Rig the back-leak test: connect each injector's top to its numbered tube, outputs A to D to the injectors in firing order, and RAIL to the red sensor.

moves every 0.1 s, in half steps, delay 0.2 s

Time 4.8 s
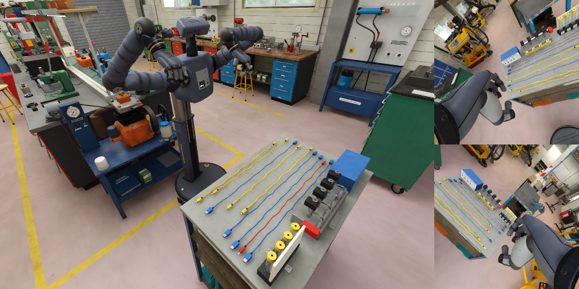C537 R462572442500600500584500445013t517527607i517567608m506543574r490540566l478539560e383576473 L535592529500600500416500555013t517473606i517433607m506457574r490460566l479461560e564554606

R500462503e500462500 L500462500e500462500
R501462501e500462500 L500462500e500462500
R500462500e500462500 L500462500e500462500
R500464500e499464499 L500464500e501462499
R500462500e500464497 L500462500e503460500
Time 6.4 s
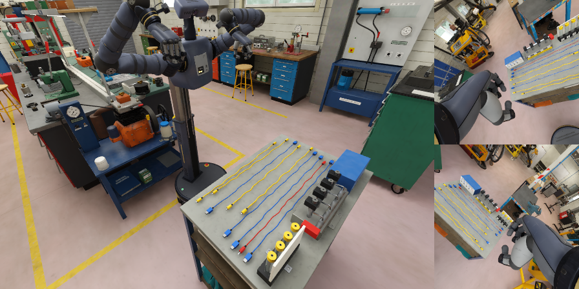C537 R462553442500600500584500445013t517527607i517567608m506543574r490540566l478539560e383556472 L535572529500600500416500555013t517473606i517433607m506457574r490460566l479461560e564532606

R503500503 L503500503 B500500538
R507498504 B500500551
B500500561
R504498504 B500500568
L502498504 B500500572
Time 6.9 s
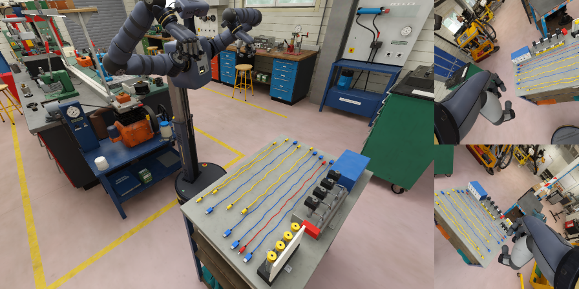C537 R484553445500600500591500458013t517527607i517567608m506543574r490540566l478539560e402555463 L543572542500600500409500541013t517473606i517433607m506457574r490460566l479461560e561532623

B500500573
B500500570
B500500563
B500500554
L499500499 B500500543
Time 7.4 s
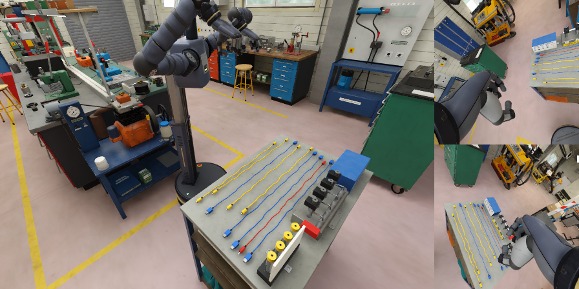C537 R518553458500600500598500481013t517527607i517567608m506543574r490540566l478539560e430555456 L552572566500600500402500519013t517473606i517433607m506457574r490460566l479461560e551532646

B500500529
B500500514
R494500495 L497498495 B503500504
B511500504
B522500508
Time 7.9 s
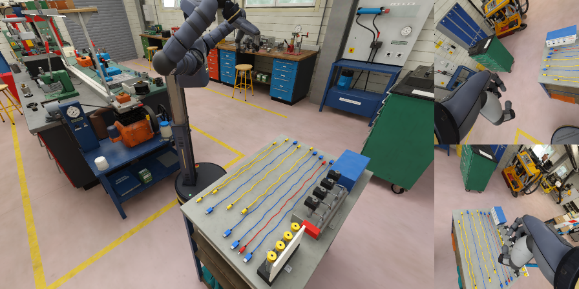C537 R533552466500600500600500493013t517527607i517567608m506543574r490540566l478539560e450555454 L554572578500600500400500507013t517473606i517433607m506457574r490460566l479461560e542532659

B533500513
B542501517
B550501520
R510502504 B556501522
B561501523
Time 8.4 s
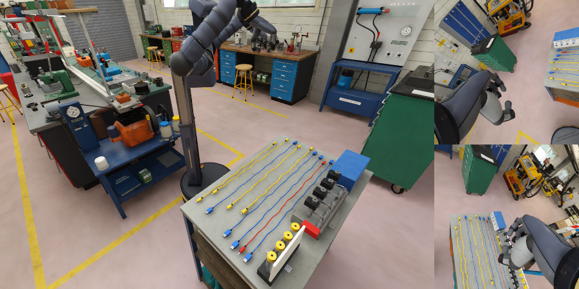C537 R558553469500600500600500498013t517527607i517567608m506543574r490540566l478539560e476556453 L573572582500600500400500502013t517473606i517433607m506457574r490460566l479461560e557532663

L497500500 B565502526
B567502527
R504500504 L504502504 B568502526
B567501524
B564501524
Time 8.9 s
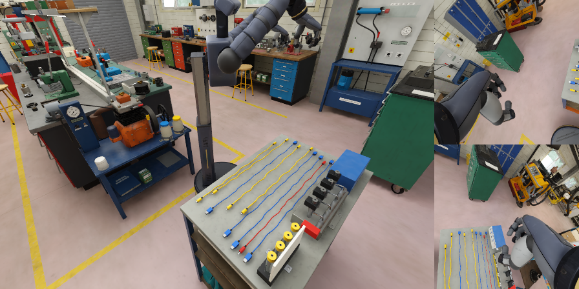C537 R605553479500600500600500508013t517527607i517567608m506543574r490540566l478539560e524556455 L609572593500600500400500492013t517473606i517433607m506457574r490460566l479461560e585532672

B559501524
B553501522
B545501518
B536501515
B527501510
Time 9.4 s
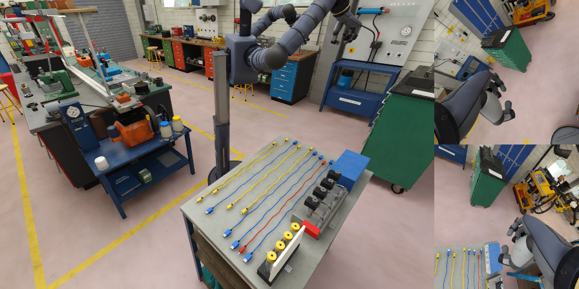C537 R645553492500600500599500516013t517527607i517567608m506543574r490540566l478539560e566555461 L639572605500600500401500484013t517473606i517433607m506457574r490460566l479461560e609532682

B517500505
B507500502
hold
L490496496
hold
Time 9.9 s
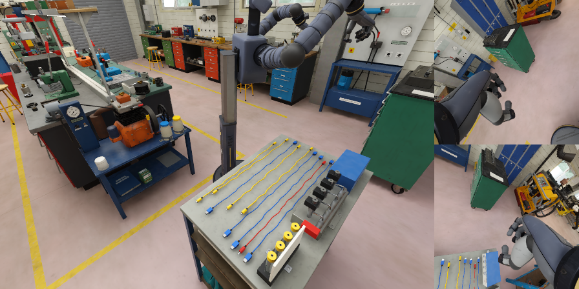C537 R655553496500600500598500518013t517527607i517567608m506543574r490540566l478539560e576555463 L647572609500600500402500482013t517473606i517433607m506457574r490460566l479461560e615532685

hold
hold
hold
hold
hold
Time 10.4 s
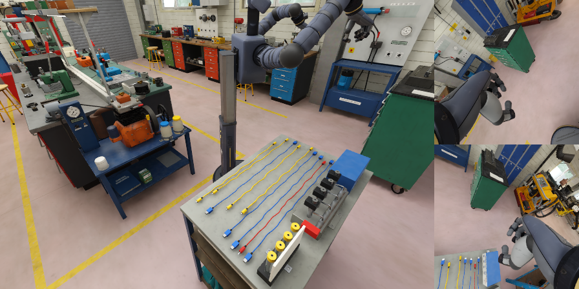C537 R654553496500600500598500518013t517527607i517567608m506543574r490540566l478539560e576556463 L647572609500600500402500481013t517473606i517433607m506457574r490460566l479461560e614532685

R500512500500500503500
R507528501499500507500
R517552502497498513500
R523572501495496517500
R526592501497496521500
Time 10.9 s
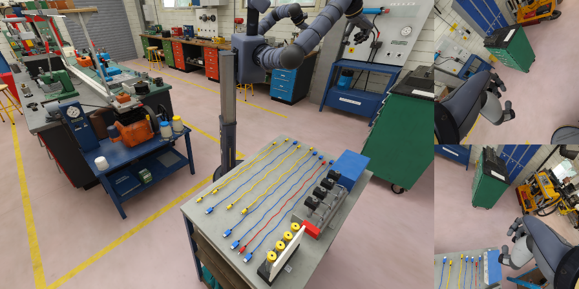C537 R655559496495600499598505519013t517527607i517567608m506543574r490540566l478539560e578558462 L646572609500600500402500481013t517473606i517433607m506457574r490460566l479461560e614532685

R526606501497498524500
R527612500496498526500
R528612501495496527500
R530612502495496527500
R530614502495496527500e569594516
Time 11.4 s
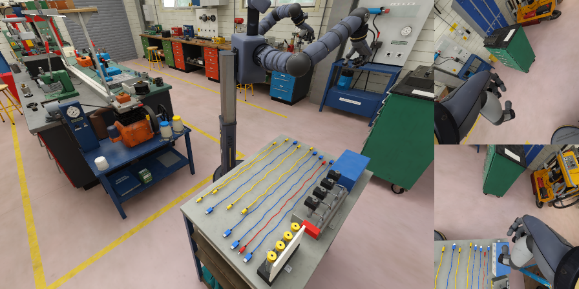C537 R661584496475597496594526521013t517527607i517567608m506543574r490540566l478539560e585564462 L646572608500600500402500481013t517473606i517433607m506457574r490460566l479461560e614532685

R531614501495496527500e554578521
R528610501494496524500e550570525
R526612504494496524500e549566530
R526612504493496526500e546548530
R529612504495496527500e543544533
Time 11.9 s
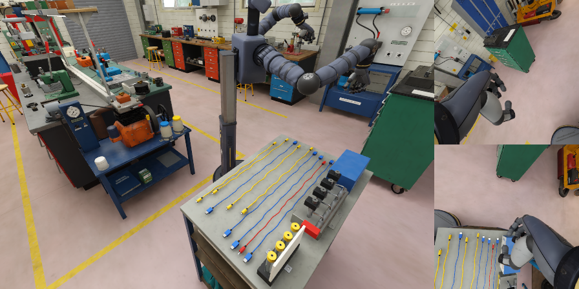C537 R668614496451587491584550523013t517527607i517567608m506543574r490540566l478539560e602587467 L647572608500600500402500481013t517473606i517433607m506457574r490460566l479461560e614532685

R527612503494496524500
R514606505494500519500
R495596506495506512500
R465582509496514502500
R440568514495522490500
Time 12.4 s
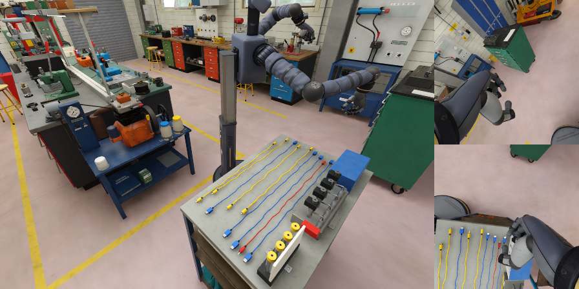C537 R673646497432572487570569520013t517527607i517567608m506543574r490540566l478539560e613602476 L647572609500600500402500481013t517473606i517433607m506457574r490460566l479461560e614532685

R418556518494530479500
R404548522494536473500
R398544525494536471500
R397544526495536472500
R397544529497536473500
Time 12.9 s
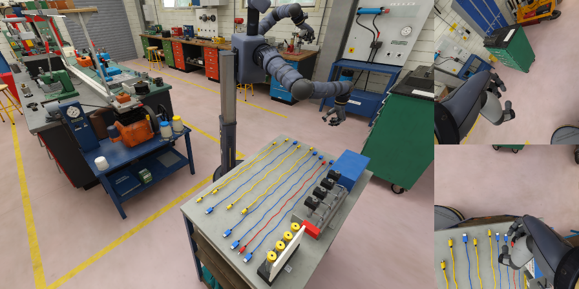C537 R651663502445583499583555495013t517527606i517567608m506543574r490540566l478539560e592584463 L646572608500600500402500482013t517473606i517433607m506457574r490460566l479461560e615532685

R398542528497536473500
R401542527497536473500
R404542524496536475500
R402544523496536475500
R400546526495536472500
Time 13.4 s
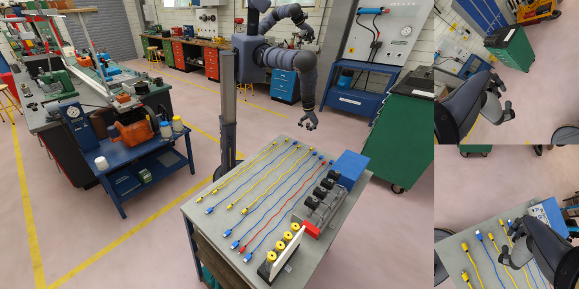C537 R627674509465593509588536469013t517527607i517567608m506543574r490540566l478539560e592562464 L647572609500600500402500481013t517473606i517433607m506457574r490460566l479461560e614532685

R398548528495536469500
R401548530494536471500
R410548527496534475500
R423552520497530479500
R444552515498524485500
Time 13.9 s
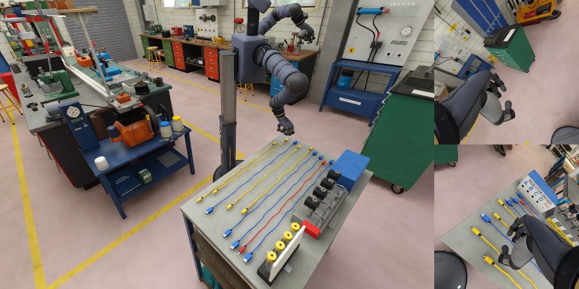C537 R599688517495599511577511437013t517527607i517567608m506543574r490540566l478539560e584591463 L646572609500600500402500481013t517473606i517433607m506457574r490460566l479461560e614532685

R464548511498518490500
R483538504497510495500
R496528502499504499500
R501516501500502500500
hold
